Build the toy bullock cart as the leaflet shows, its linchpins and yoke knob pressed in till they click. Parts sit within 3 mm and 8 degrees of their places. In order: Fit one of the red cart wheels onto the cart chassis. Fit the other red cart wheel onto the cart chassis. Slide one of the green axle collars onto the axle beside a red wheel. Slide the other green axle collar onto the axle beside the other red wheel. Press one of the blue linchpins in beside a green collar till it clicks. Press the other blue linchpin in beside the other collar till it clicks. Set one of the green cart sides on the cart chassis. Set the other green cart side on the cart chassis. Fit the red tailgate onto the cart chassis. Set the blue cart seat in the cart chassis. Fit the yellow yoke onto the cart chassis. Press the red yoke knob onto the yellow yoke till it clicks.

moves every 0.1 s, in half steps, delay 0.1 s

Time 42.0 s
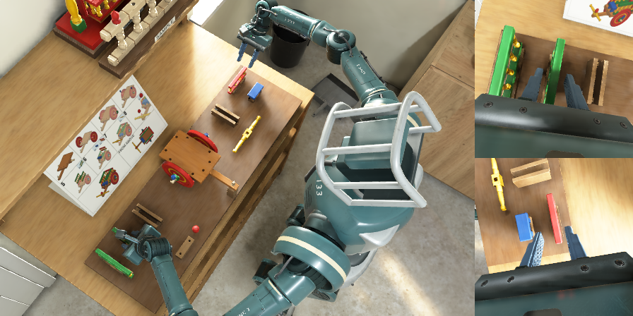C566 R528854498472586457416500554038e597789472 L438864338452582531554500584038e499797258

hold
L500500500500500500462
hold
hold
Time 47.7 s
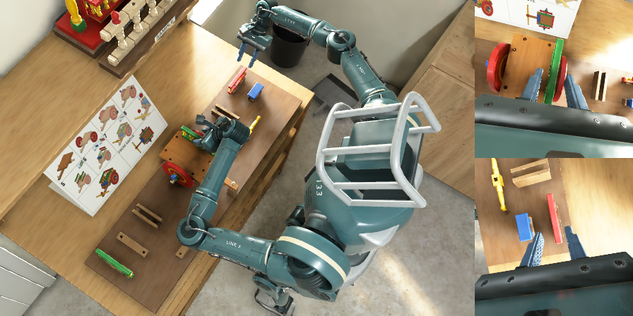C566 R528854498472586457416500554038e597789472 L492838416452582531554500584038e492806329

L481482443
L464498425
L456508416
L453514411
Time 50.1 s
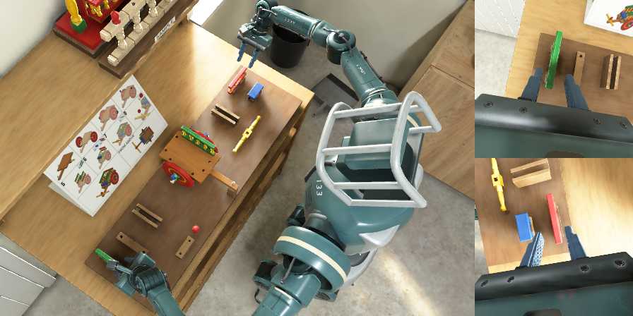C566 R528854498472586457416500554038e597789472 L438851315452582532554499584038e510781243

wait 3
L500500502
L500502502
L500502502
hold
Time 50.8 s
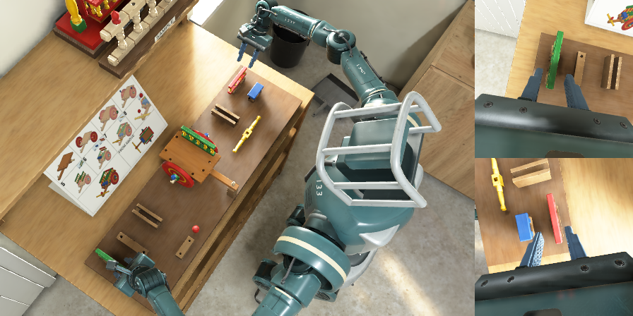C566 R528854498472586457416500554038e597789472 L437851315452582532554499584038e510781243

hold
L488516508
L476534518498500500500
L467546524
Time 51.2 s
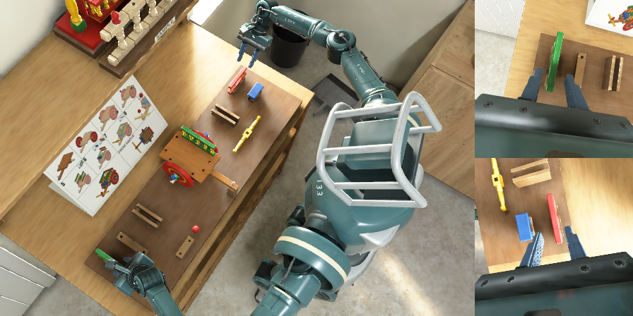C566 R528854498472586457416500554038e597789472 L436853316452582531554500584038e509782244

L464550525
L469544522
L478532516e483518523
L488516508e489506514
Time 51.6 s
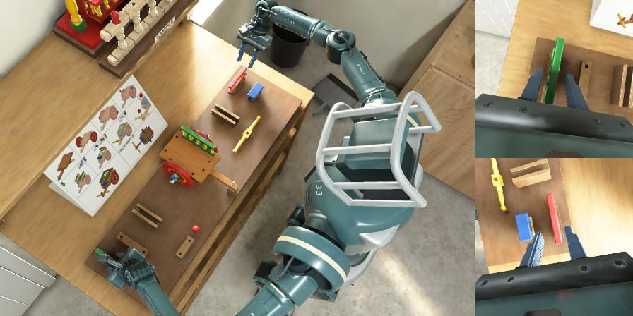C566 R528854498472586457416500554038e597789472 L428863321452582531554500584038e502790252

hold
hold
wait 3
L500500498
hold
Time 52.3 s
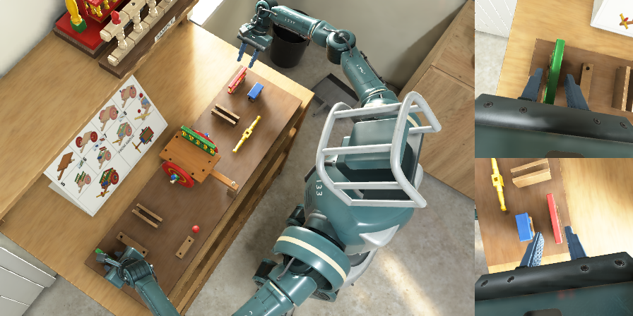C566 R528854498472586457416500554038e597789472 L427864322452582531554500584038e501791253

hold
hold
L500500500500500500462
hold
hold
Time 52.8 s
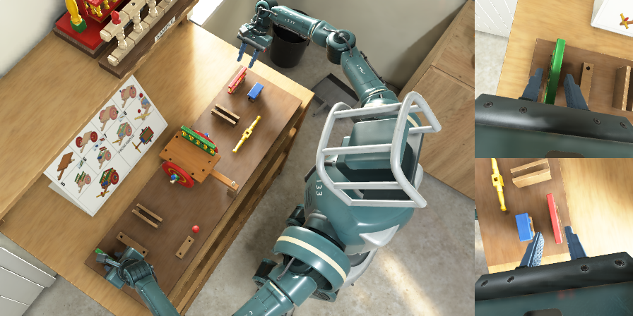C566 R528854498472586457416500554038e597789472 L428864321452582531554500584032e501791253

hold
hold
hold
L502488502
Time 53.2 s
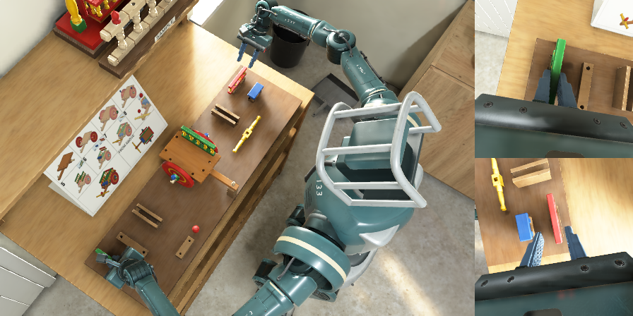C566 R528854498472586457416500554038e597789472 L428864321452582531554500584013e501791253

L503466507
L513448525
L529444551
L539448569
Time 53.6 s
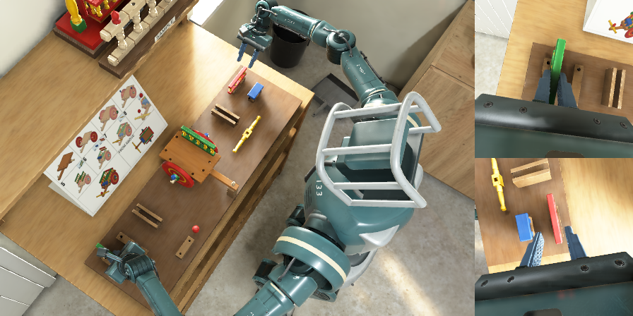C566 R528854498472586457416500554038e597789472 L430856325452582531554500584013e501789252

L545454581
L548460583
L548462585
L548462585e470510547
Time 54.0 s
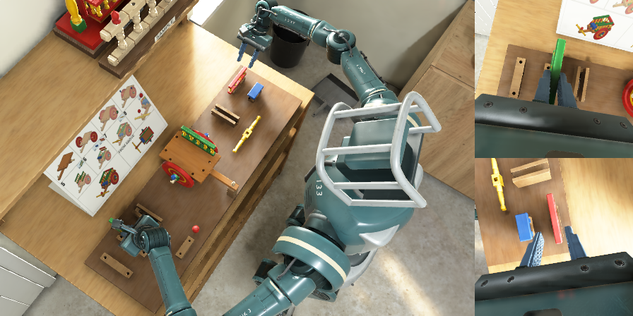C566 R528854498472586457416500554038e597789472 L440847343452582531554500584013e498791257

L550462588e469510553
L550462588e469514561
L550462586e469514571
L550464586502500500500e470508576
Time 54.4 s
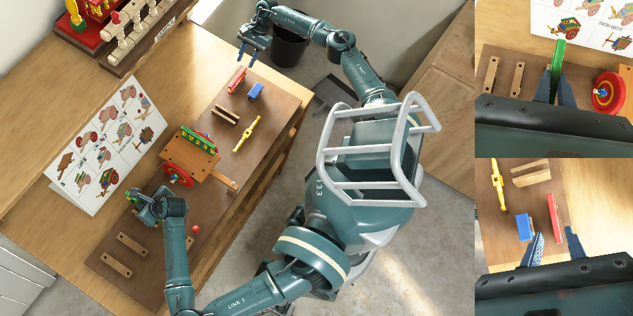C566 R528854498472586457416500554038e597789472 L451838362452582531554500584013e491794269

L550464586
L550466586
L550470588
L552478586
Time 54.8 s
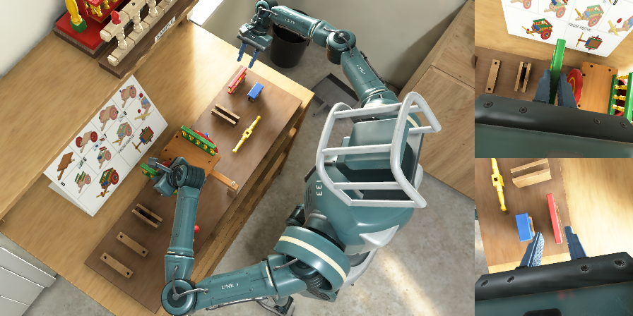C566 R528854498472586457416500554038e597789472 L462830381452582531554500584013e485796287

L555490582
L549510569
L540534547
L527550520
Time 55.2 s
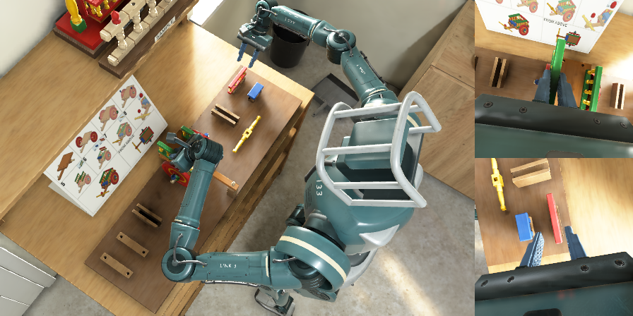C566 R528854498472586457416500554038e597789472 L473830397452582531554500584013e484798307

L513550498
L504536491
L501516494
hold
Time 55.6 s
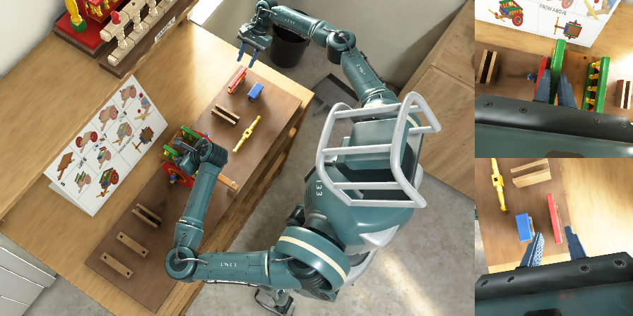C566 R528854498472586457416500554038e597789472 L476840398452582531554500584013e486803308

hold
R492518490 L498502502
R484536480 L496506501500500498500
R479548473 L498514502
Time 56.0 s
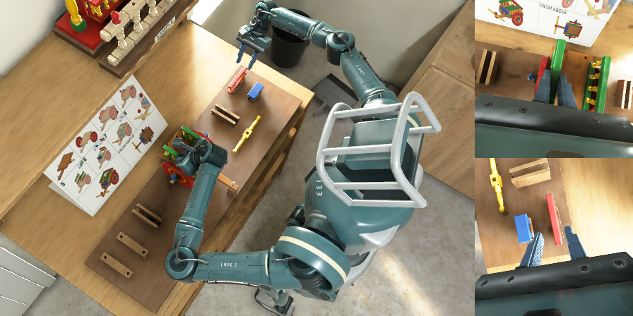C566 R527857497472586457416500554038e597790472 L475840398452582531554500584013e486803308

R478552469 L500518500
R481544474 L502522500e502502502
R486532481 L502520500
R492516490 L500512500
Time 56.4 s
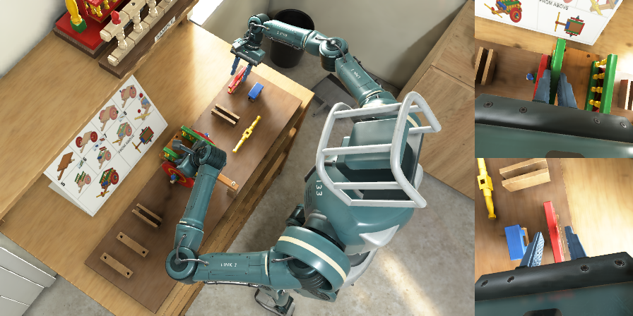C566 R523867491472586457416500554038e593795470 L475844398453582531554499584013e486804308

hold
R500500500
hold
R500500502500500500462 L500502500500500500529
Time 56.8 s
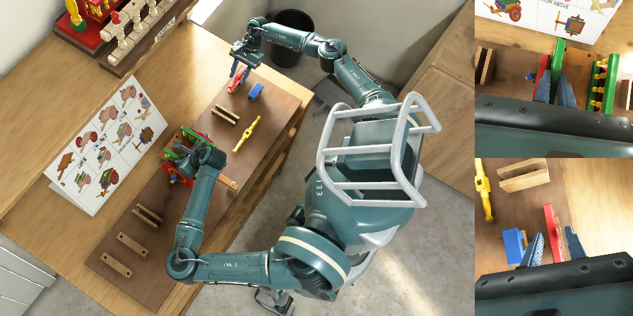C566 R522868490472586457416500554038e592796469 L475845398453582531554499584013e486804308

hold
hold
hold
hold
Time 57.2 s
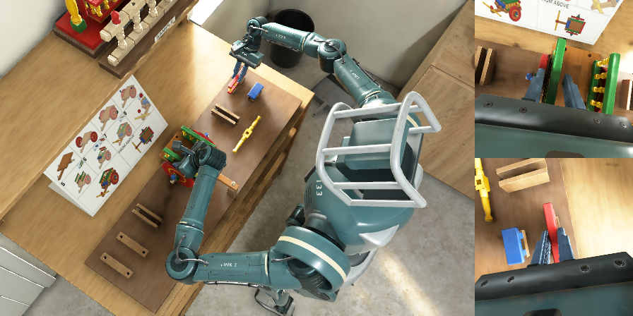C566 R522868490472586457416500554014e592797469 L475845398453582531554499584036e486804308

hold
hold
R496480497 L507484495500504500500
R493454493 L516460489498512500500
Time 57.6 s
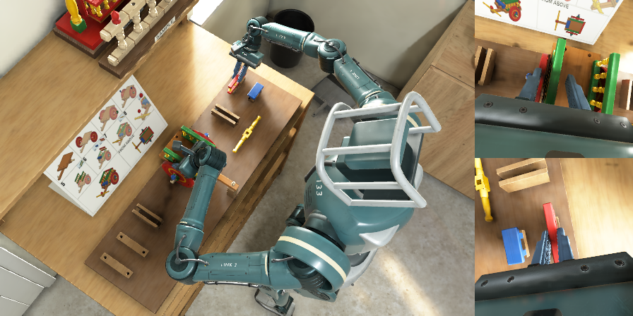C566 R522868490472586457416500554013e592797469 L476845398453582531554499584042e486804308

R474436478 L521442486498520500500
R453430462 L522438482498528500500
R435434448 L532456472498532500500
R430440443 L543478460498534500500
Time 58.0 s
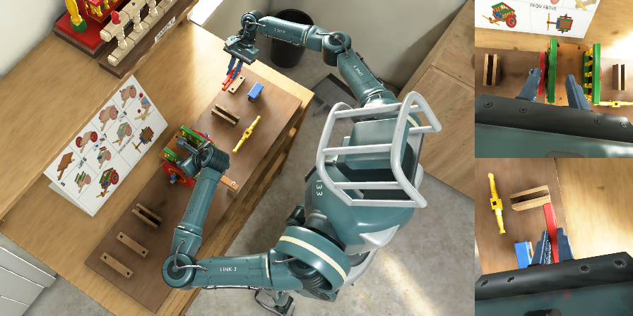C566 R515854484472586457416500554013e594790471 L480833394459583538568500573042e484799303

R429446439 L551498451498536498500
R427450438 L553512448498536498500
R426456434500500502500 L550524447498534500500
R426462430 L542532445498534500500
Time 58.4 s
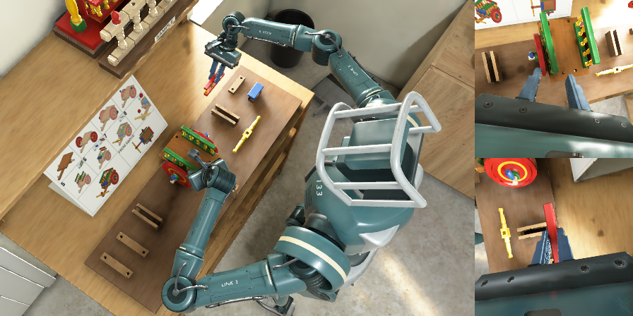C566 R499842470473586457416500554013e584785468 L492833384471583547585501552042e485797289

R428472424 L530538443498536498500
R428482420 L516544440498536498500
R434496415e443492458 L504548440498536500500
R438508412 L495548442498536500500e533474429
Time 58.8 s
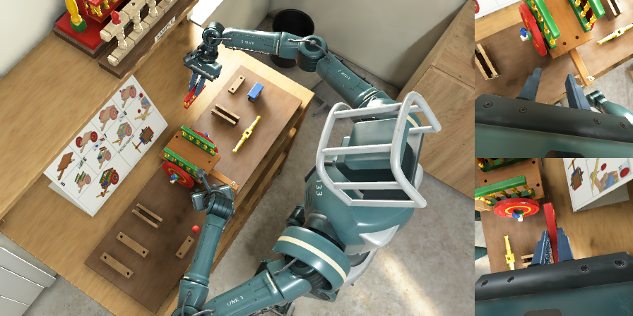C566 R483837453472586457416500554013e572783460 L497842371485584552596501528042e491796271

R445516411 L489548445498534500500
R449520408 L482548445498534500500
R458522406 L479552445498536500500
R464520405 L476550446498536500500
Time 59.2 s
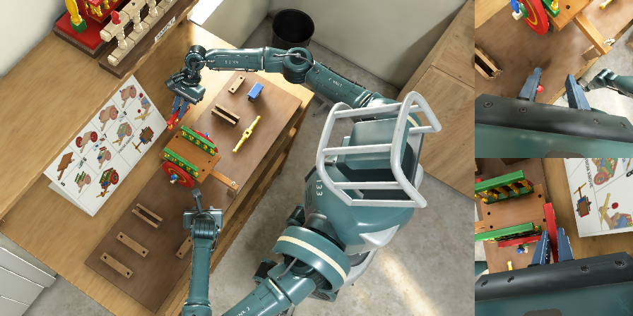C566 R471841433472586456416500554013e561783449 L494853359499585553600500501042e498791257

R475514420 L479542455498532500500
R488508440 L480534465498526502500
R497502465 L488522479498516502500
R500500488 L496508491
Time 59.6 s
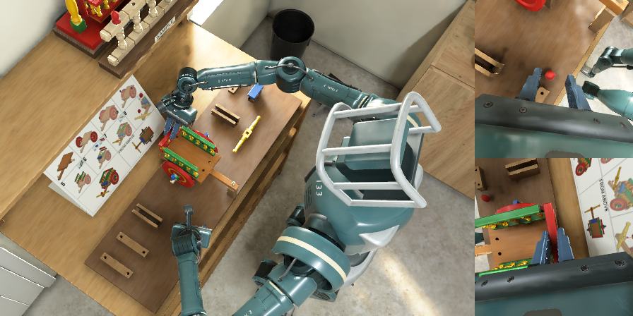C566 R467844417472586457416500554013e556785442 L490861350510585551598500480042e501789253

L500500498500502500500
hold
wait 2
R500504500
R502508502502502500500
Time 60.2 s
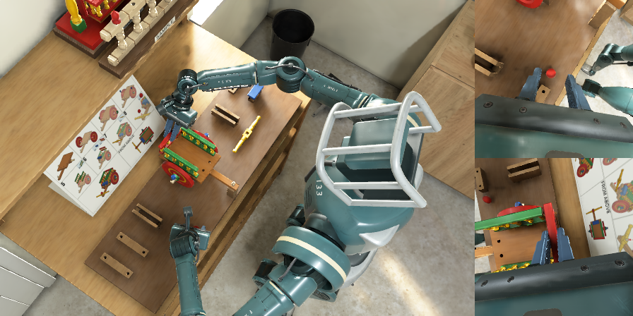C566 R467843416472586457416500554013e556785442 L490862349511585551598500478042e501789253

R502510500
R500510500
R500510500
R500510500
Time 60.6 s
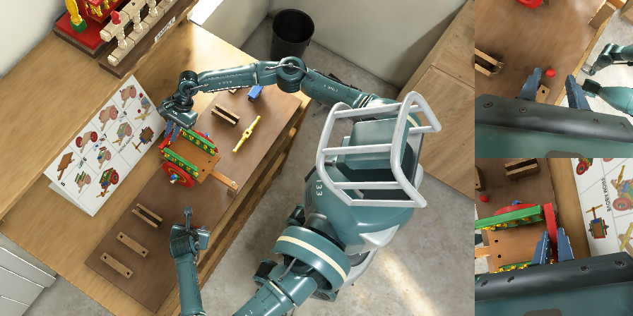C566 R467845416472586458416499555013e556785442 L490862349511585551598500478042e501789253

R500512500
R500514500
R500512500
R502508500
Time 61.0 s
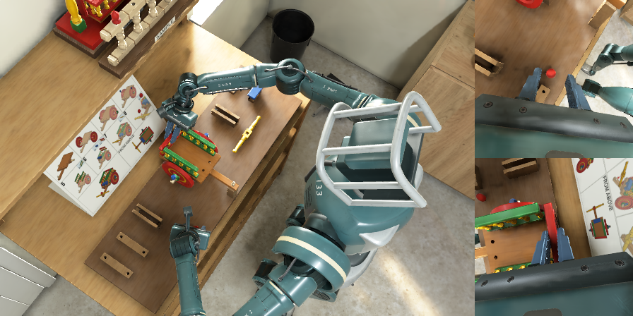C566 R467848416472586458416499555013e556787442 L490862349511585551598500478042e501789253

R502506500
L500502500
hold
R500500500500500500500 L500500500
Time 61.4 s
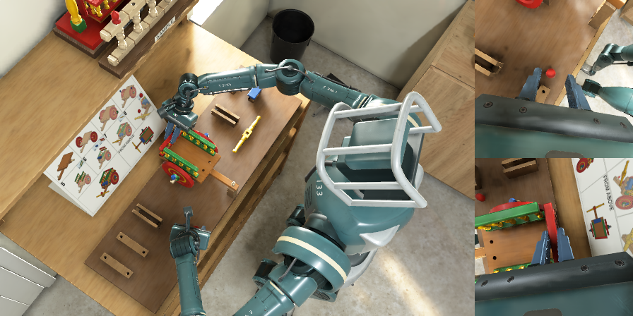C566 R467848416471586457416499555013e556787442 L490862349511585551598500478042e501789253

hold
hold
hold
hold
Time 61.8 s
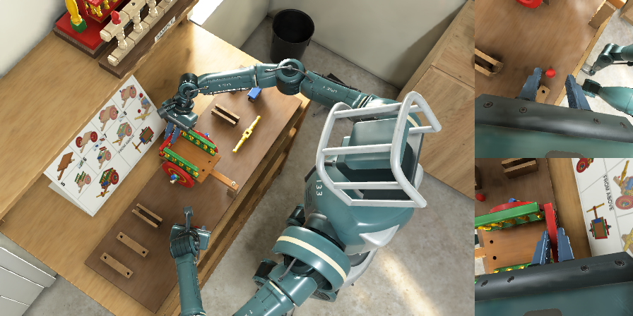C566 R467848416471586457416499555013e556787442 L490862349511585551598500478042e501789253

hold
hold
R500500500500500500540
R500500500500500498540
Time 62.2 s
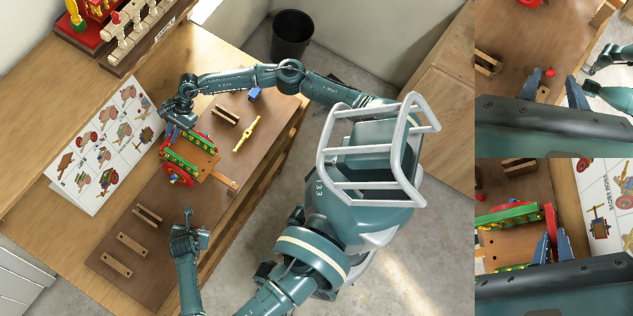C566 R467848416471586457416499555013e556787442 L490862349511585551598500478042e501789253

R500500500500500498540
R500500498500500500540
R500500500500500500539
hold
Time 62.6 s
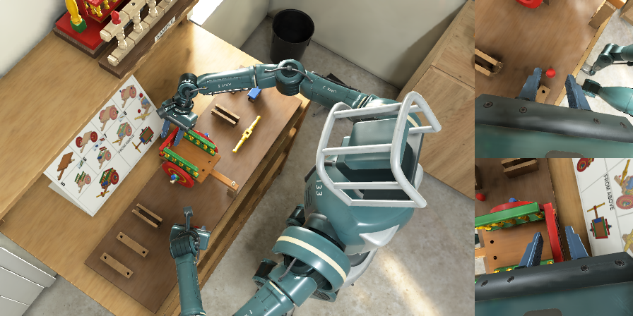C566 R467849416472586457416500555044e556787441 L490862349511585551598500478042e501789253

hold
hold
hold
hold
